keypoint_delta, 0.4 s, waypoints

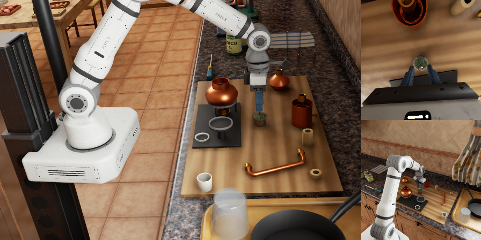R 175 697 1269, 0 100 0, -20 0 -98, 34. Camera 784, -6 50 87, 99 11 0

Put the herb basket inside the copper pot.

R500510500494500475504500526
